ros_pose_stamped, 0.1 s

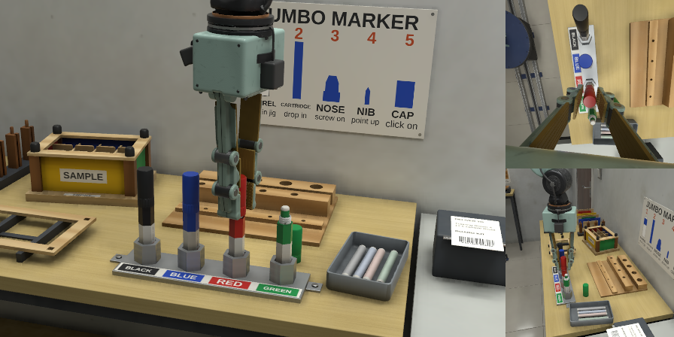R 751 -343 131, 0 0 -100, 97 -24 0, 33. Camera -163 -594 508, 92 23 -33, 25 -97 2
pose: {position: {x: 0.7515, y: -0.3431, z: 0.1307}, orientation: {x: -0.787, y: -0.618, z: 0.000, w: 0.001}}
gripper: {position: 0.0334}

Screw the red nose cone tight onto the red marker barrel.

pose: {position: {x: 0.7520, y: -0.3431, z: 0.1305}, orientation: {x: -0.667, y: -0.745, z: 0.000, w: 0.001}}
